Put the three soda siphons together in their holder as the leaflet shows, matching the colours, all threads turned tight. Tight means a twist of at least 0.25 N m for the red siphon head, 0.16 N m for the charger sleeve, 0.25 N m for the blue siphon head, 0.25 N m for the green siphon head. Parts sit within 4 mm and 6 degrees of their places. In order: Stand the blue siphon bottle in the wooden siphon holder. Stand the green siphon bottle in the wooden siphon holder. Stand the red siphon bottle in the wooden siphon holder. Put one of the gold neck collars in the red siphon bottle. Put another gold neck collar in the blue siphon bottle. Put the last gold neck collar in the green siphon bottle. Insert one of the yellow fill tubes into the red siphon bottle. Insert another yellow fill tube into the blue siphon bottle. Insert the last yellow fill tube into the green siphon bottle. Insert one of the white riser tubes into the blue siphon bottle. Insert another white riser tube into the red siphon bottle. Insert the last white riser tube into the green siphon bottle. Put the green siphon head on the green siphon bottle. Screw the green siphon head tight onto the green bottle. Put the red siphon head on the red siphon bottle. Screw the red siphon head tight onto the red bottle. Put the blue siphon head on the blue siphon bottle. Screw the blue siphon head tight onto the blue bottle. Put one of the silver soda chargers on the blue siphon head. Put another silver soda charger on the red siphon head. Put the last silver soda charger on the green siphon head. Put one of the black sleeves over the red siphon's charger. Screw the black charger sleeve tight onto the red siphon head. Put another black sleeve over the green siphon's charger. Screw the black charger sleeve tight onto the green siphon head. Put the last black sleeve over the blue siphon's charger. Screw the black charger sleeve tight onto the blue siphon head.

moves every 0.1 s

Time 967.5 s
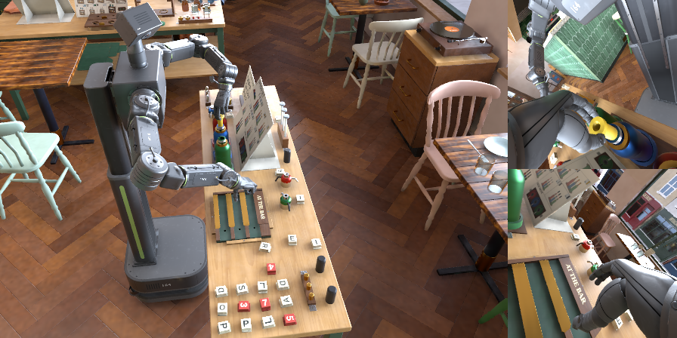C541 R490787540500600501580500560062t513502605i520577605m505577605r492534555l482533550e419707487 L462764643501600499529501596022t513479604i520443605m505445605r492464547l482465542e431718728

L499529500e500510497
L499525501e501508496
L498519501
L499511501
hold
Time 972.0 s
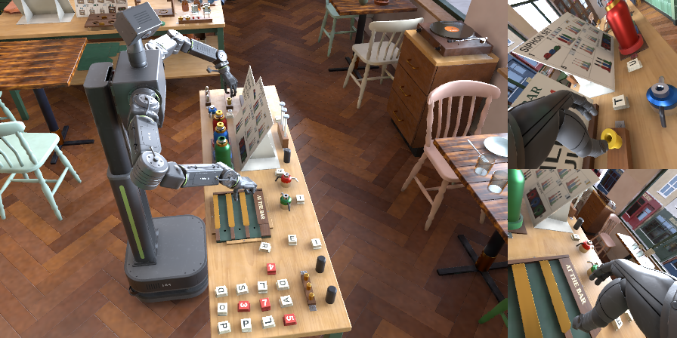C541 R490787541500600501580500560062t513502605i520577605m505577605r492534555l482533550e420707487 L466801755500600499434500575042t512488604i520434606m505433605r492466555l482467550e399719740

hold
hold
hold
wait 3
L500499499
L500499498
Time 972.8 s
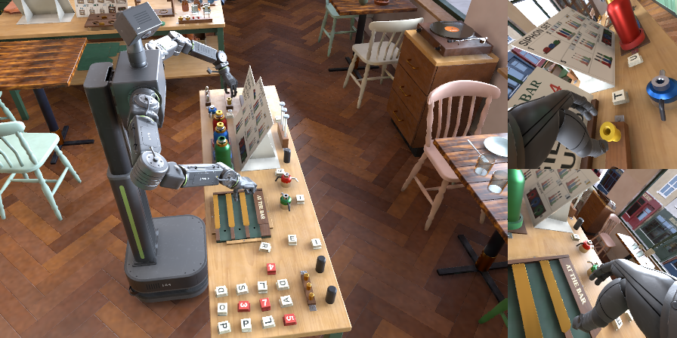C541 R490787541500600501580500560062t513502605i520577605m505577605r492534555l482533550e420707487 L466802756500600500433500574042t512488604i520434606m505433605r492466555l482467550e400720740

hold
hold
hold
L497508500
L496516500499500499500
L496520500
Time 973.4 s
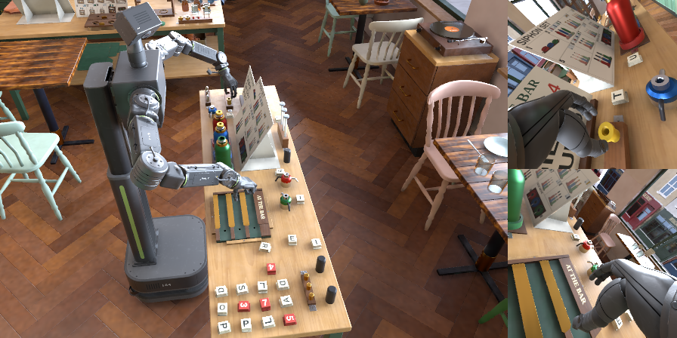C541 R490787541500600501580500560062t513502605i520577605m505577605r492534555l482533550e420707487 L466804756500600500433500574042t512488604i520434606m505433605r492466555l482467550e401721740

L496518500
L498512500
L498506500
hold
Lt500497500i500504500m500503500
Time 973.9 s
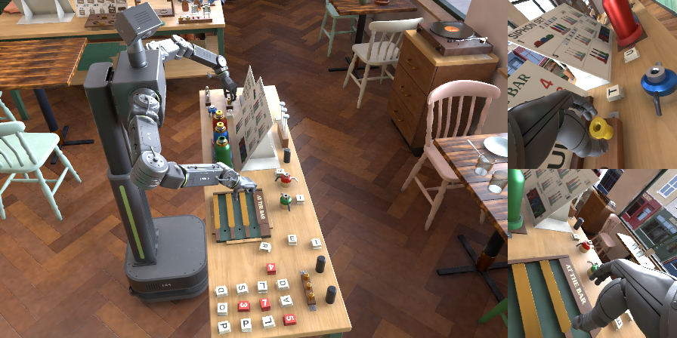C541 R490787541500600501580500560062t513502605i520577605m505577605r492534555l482533550e420707487 L465809756501600499433501574042t512488604i520434606m505433605r492466555l482467550e403724738

Lt500495500i500506500m500505500
Lt500495500i500506500m500505500
Lt500495500i500507500m500505500
Lt500496500i500507500m500505500
Lt500496500i500507500m500505500
